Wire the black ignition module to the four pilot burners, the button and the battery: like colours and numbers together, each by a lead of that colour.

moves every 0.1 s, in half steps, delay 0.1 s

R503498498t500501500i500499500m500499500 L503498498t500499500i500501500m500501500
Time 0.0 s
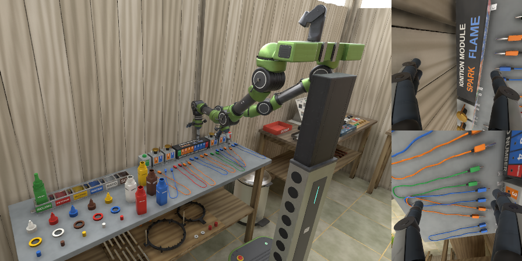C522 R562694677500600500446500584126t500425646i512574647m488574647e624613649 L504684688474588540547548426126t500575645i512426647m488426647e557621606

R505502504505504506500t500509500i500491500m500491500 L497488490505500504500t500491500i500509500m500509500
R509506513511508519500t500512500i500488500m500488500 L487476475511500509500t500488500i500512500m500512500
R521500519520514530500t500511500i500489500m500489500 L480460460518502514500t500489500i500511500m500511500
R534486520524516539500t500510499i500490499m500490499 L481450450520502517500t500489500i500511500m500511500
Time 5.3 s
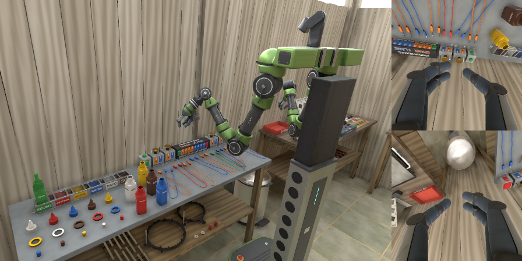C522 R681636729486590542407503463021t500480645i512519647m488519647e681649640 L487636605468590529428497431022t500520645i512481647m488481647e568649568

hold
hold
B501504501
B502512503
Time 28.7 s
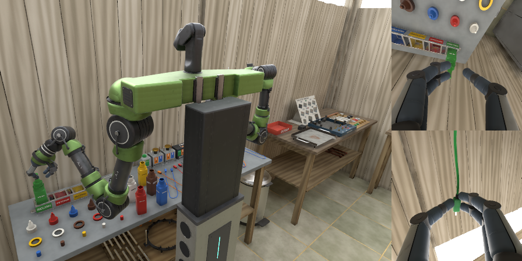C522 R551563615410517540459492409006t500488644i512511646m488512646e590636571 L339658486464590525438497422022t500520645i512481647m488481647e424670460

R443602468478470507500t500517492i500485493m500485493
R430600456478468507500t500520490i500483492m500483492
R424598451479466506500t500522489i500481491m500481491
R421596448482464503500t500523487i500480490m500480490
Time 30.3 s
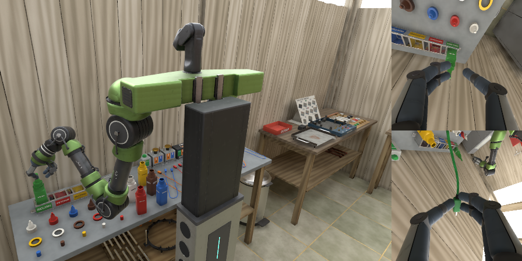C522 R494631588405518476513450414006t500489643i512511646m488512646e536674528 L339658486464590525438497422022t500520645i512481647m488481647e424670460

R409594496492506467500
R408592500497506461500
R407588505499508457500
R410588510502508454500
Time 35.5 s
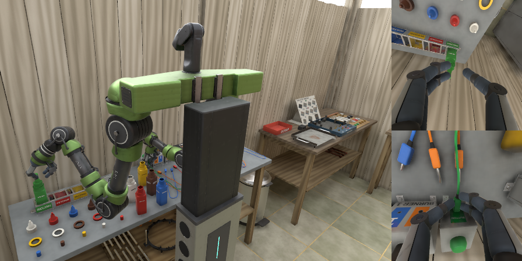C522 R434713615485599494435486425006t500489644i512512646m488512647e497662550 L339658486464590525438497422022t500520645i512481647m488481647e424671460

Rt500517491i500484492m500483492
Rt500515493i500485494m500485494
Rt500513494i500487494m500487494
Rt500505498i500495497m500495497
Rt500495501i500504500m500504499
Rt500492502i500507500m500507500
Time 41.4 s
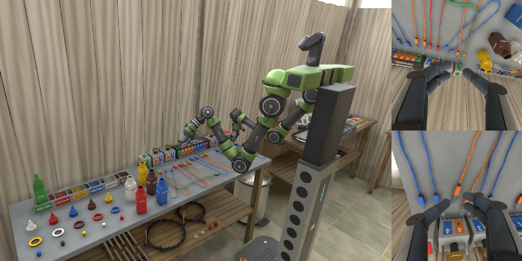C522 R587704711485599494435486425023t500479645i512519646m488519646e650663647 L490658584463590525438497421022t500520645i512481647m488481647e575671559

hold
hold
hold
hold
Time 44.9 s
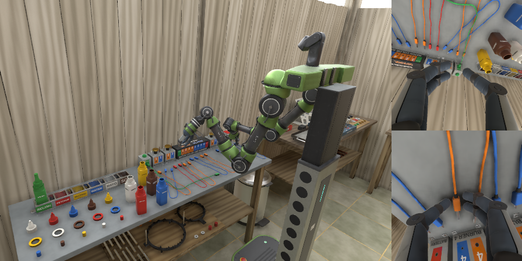C522 R584721709492599506409495459021t500481645i512519646m488519646e643660648 L489658584463590525438497421022t500520645i512481647m488481647e575670559

R504504495
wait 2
Rt500505500i500496500m500495500
hold
Ri500495500m500495500
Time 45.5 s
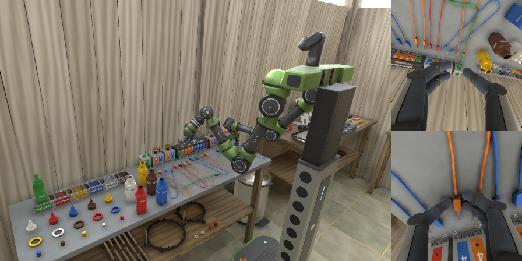C522 R585721709492600506409495459016t500483645i512517646m488516647e643660648 L490658584463590525438497421022t500520645i512481647m488481647e575671559

Rt500505500i500495500m500495500
Ri500495500m500495500
Rt500499500i500495500m500499500
Rt500499500i500495500
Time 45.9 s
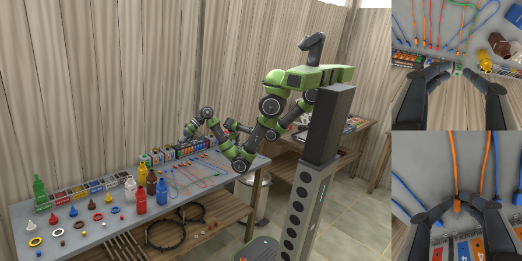C522 R585721709492600506409495459010t500485646i512512647m488513647e643660648 L490658584463590525438497421022t500520645i512481647m488481647e575670559

Rt500505498i500497499m500495498
Rt500516493i500491495m500487495
Rt500525488i500484492m500481492
R504496495t500526486i500481490m500479490
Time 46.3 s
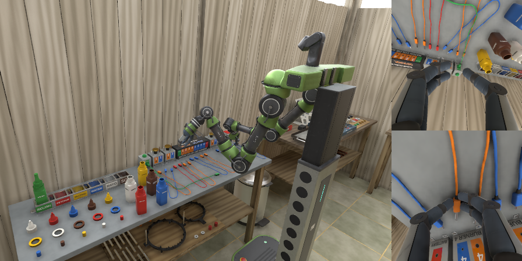C522 R584722709492600506409495459006t500488644i512510646m488512646e643660648 L489658584463590525438497421022t500520645i512481647m488481647e575671559

R507482492
R508466488
R509452484502500501500
R510452482503498503500
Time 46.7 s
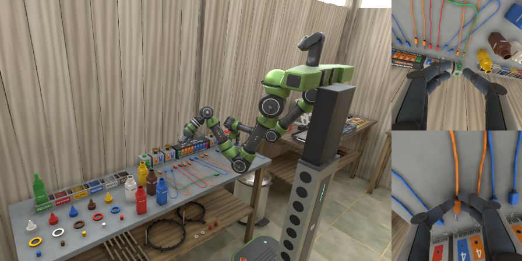C522 R585717707492599506409495459005t500489644i512510646m488512646e645662647 L489658584464590525438497421022t500520645i512481647m488481647e575671559

R509460484505496504500
R506472490505496504500
hold
R504496498
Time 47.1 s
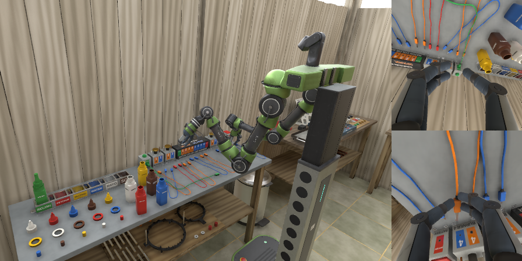C522 R586712705490599508410494457005t500489644i512510646m488512646e647663644 L489658584463590525438497421022t500520645i512481647m488481647e575671559

R503498500
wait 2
R497478492502486507500
R490454484504472517500
R485424471506454526500
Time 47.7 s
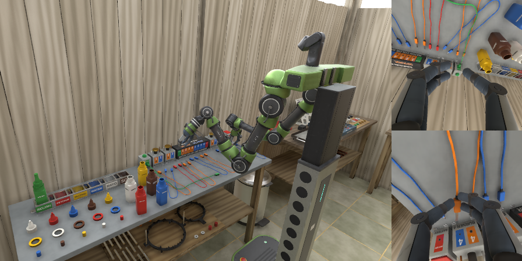C522 R585710705487599508412492453005t500489644i512510646m488512646e649665643 L489658584464590525438497421022t500520645i512481647m488481647e575671559

R483404464505442531500
R480394456504434535500
R479392450504432535500
R481396442503430534500
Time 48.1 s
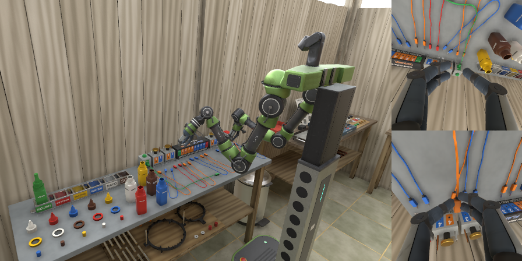C522 R581693698467594503436480426005t500489644i512510646m488512646e656669638 L490658584463590525438497421022t500520645i512481647m488481647e575671559

R485400434504428532500
R489408427502426531500
R493412420502426531500
R495416414502428531500
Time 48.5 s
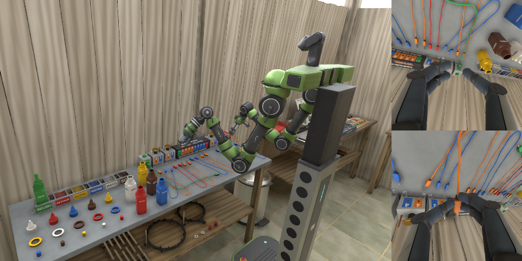C522 R578676686451586486478473406005t500489644i512510646m488512646e661670635 L489658584464590525438497421022t500520645i512481647m488481647e575670559

R499418412500430531500
R503420410495430530500
R507422409492432530500
R510424408488432529500
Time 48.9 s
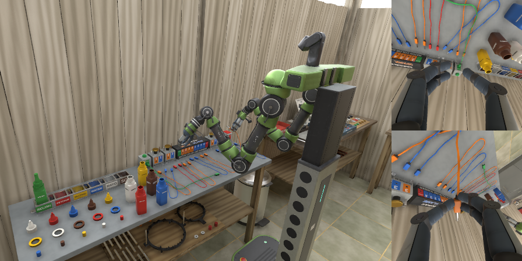C522 R577660668447575461529473408005t500489644i512510646m488512646e663671635 L489658584463590525438497421022t500520645i512481647m488481647e575670559

R513424408486434528500
R516426408483438525500
R517426407482440524500
R517426407482444521500
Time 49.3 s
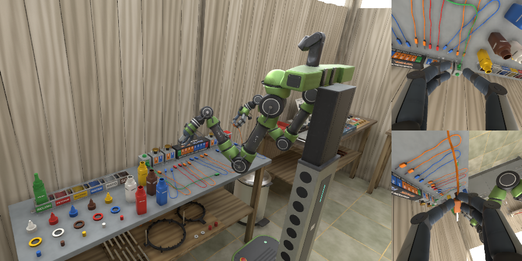C522 R579648653454565439562474426005t500489644i512510646m488512646e661670637 L489658584463590525438497421022t500520645i512481647m488481647e575670559

R518426405482446521500
R517428404483448520500
R518430402485452521500
R520432401486456519500
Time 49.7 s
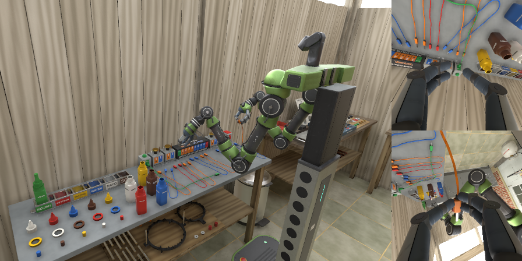C522 R582635636470553421585478453005t500489644i512510646m488512646e657668639 L489658584463590525438497421022t500520645i512481647m488481647e575670559

R521432399489460519500
R520432401490462518500
R518432402493466518500
R516426417493472515500
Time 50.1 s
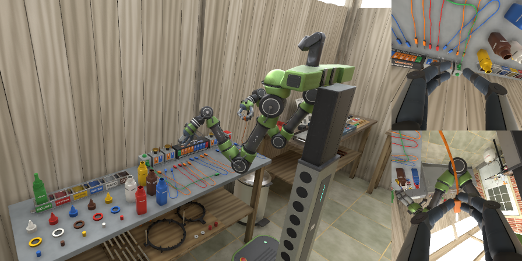C522 R586622616487545412597487479005t500489644i512510646m488512646e651667638 L489658584463590525438497421022t500520645i512481647m488481647e575670559

R513420432491478513500
R511416457491486511500
R508414475492492506500
R505416491492498503500
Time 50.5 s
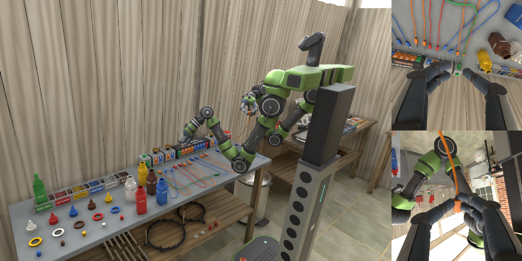C522 R588609607493541409599493489005t500489644i512510646m488512646e642662640 L489658584463590525438497421022t500520645i512481647m488481647e575670559

R504418498492500501500
R503422505489506498500
R502422507489510498500
R502422510487514497500
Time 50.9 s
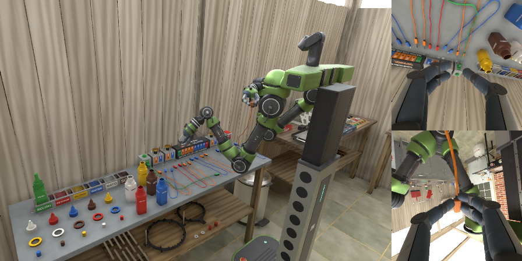C522 R588595607492536407599492488005t500489644i512510646m488512646e632655646 L489658584463590525438497421022t500520645i512481647m488481647e575671559

R501422511486516498500
R500426513484518497500
R500430516486518498500
R501436517487516500500
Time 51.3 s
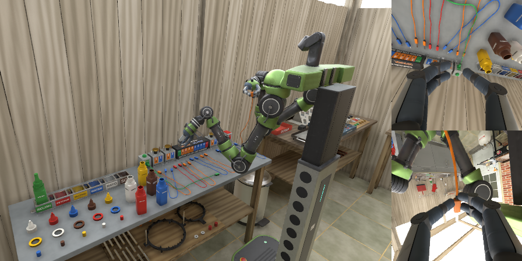C522 R587582609483528406597489479005t500489644i512510646m488512646e626648651 L489658584463590525438497421022t500520645i512481647m488481647e575671559

R503440521489514504500
R503448524490514505500
R503452527493512508500
R503458527496510507500
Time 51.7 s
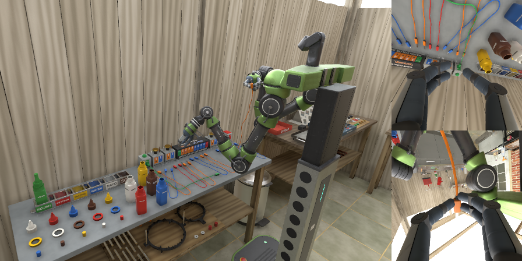C522 R586571613474522406595489471005t500489644i512510646m488512646e624642657 L489658584464590525438497421022t500520645i512481647m488481647e575671559

R503462527496508507500
R502464528496508507500
R502466531498506509500
R500468534499504507500
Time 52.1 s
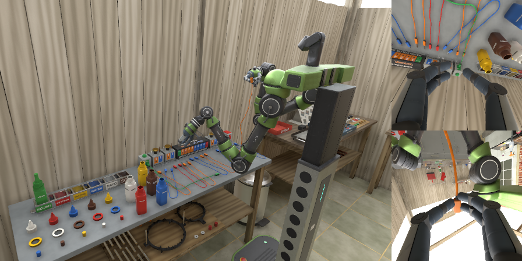C522 R586565618468519407594492466005t500489644i512510646m488512646e624638663 L489658584463590525438497421022t500520645i512481647m488481647e575671559

R500468537501502508500
R499468538
R499464538502500507500
R500452537502500507500
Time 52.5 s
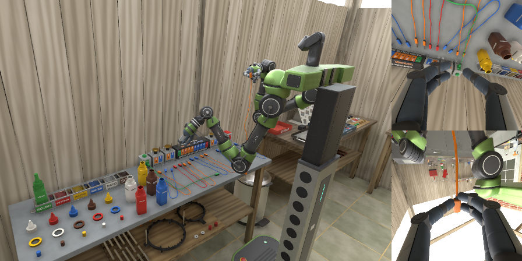C522 R585559625466518408594496465005t500489644i512510646m488512646e624634668 L489658584463590525438497421022t500520645i512481647m488481647e575671559

R500438534502500507500
R502436523
R502444510
R504464501
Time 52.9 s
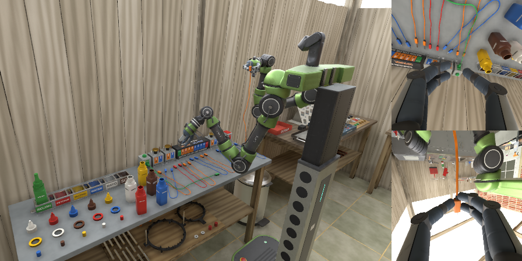C522 R585549630466517408594500465005t500489644i512510646m488512646e622624675 L489658584463590525438497421022t500520645i512481647m488481647e575671559

R504482498
hold
hold
hold
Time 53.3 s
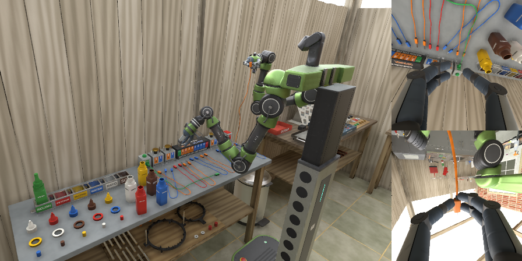C522 R585546630466517408594500465005t500489644i512510646m488512646e621622675 L489658584463590525438497421022t500520645i512481647m488481647e575671559

hold
hold
hold
hold
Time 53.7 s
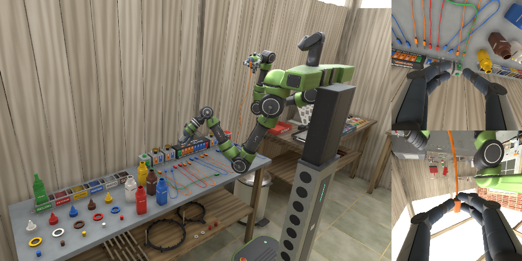C522 R585546630466517408594500465005t500489644i512510646m488512646e621622675 L489658584463590525438497421022t500520645i512481647m488481647e575671559

hold
hold
hold
R512498510500506500500
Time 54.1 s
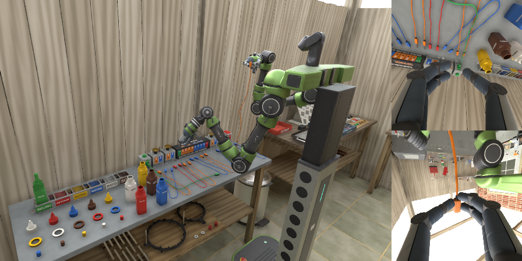C522 R585546630466517408594500465005t500489644i512510646m488512646e621622675 L489658584463590525438497421022t500520645i512481647m488481647e575671559

R521498521500510500500
R528498529502514501500
R531500532502514501500
R531500532500516500500
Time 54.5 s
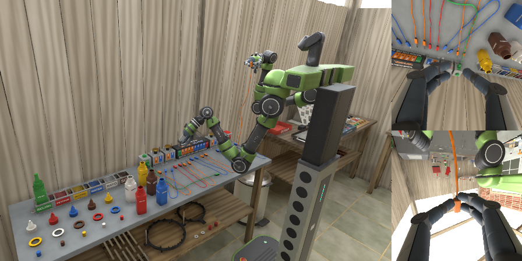C522 R588546635459518410591500459005t500489644i512510646m488512646e625622680 L489658584464590525438497421022t500520645i512481647m488481647e575671559

R531500532500516500500
R529498530500514500500
R529498530500514500500
R529498530500514500500
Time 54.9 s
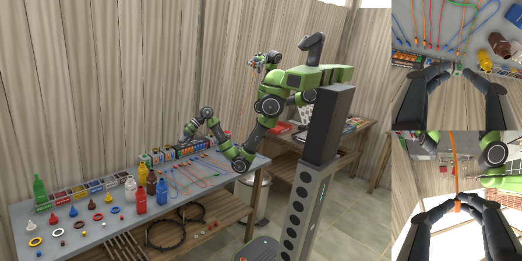C522 R592546640452517414587500451005t500489644i512510646m488512646e631622685 L490658584463590525438497421022t500520645i512481647m488481647e575671559

R529498530500516500500
R532498533500516500500
R535500536500518500500
R535500538500518500500
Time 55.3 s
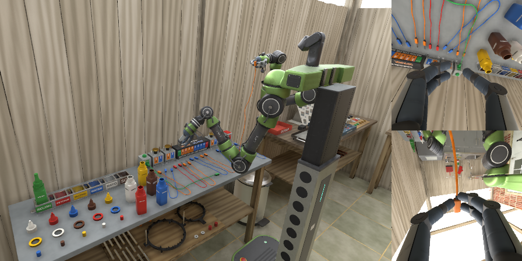C522 R596546646444517419582500443005t500489644i512510646m488512646e638621690 L489658584463590525438497421022t500520645i512481647m488481647e575671559

R534500537502518501500
R526498525500512500500
R514498512500506500500
hold
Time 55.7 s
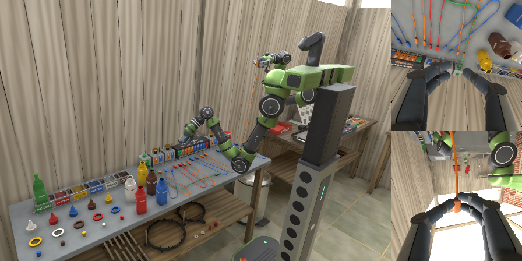C522 R601546652436517425576500435005t500489644i512510646m488512646e645621694 L490658584463590525438497421022t500520645i512481647m488481647e575671559

hold
R501500496
hold
hold
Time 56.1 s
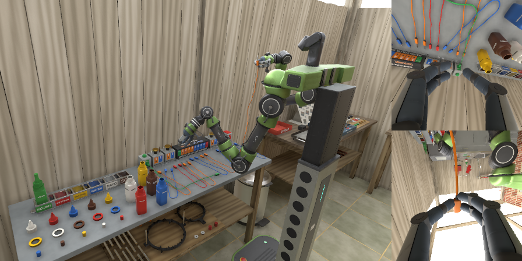C522 R601546652436517425576500435005t500489644i512510646m488512646e645621694 L489658584463590525438497421022t500520645i512481647m488481647e575671559

hold
hold
hold
hold
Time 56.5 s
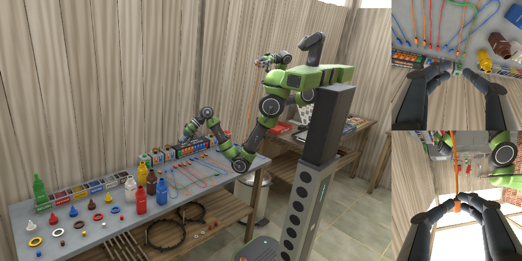C522 R601546652436517425576500435005t500489644i512510646m488512646e645621694 L490658584463590525438497421022t500520645i512481647m488481647e575671559

hold
hold
hold
hold
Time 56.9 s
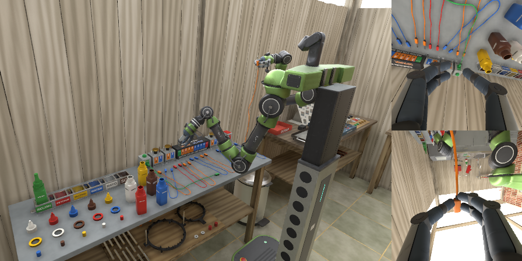C522 R601546652436517425576500435005t500489644i512510646m488512646e645621694 L490658584463590525438497421022t500520645i512481647m488481647e575671559

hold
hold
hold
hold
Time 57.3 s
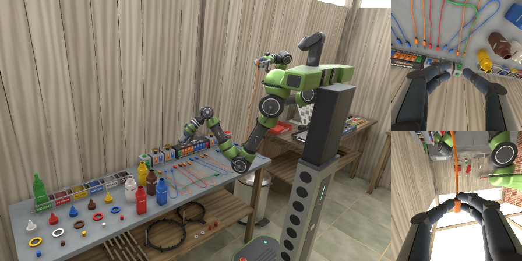C522 R601546652436517425576500435005t500489644i512510646m488512646e645621694 L490658584463590525438497421022t500520645i512481647m488481647e575671559

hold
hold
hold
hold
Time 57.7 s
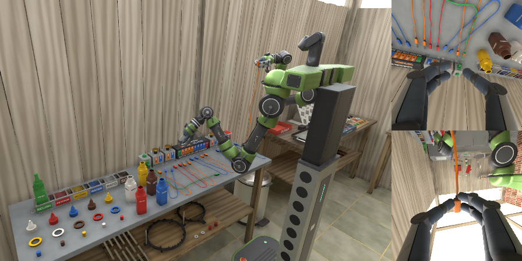C522 R601546652436517425576500435005t500489644i512510646m488512646e645621694 L490658584463590525438497421022t500520645i512481647m488481647e575671559

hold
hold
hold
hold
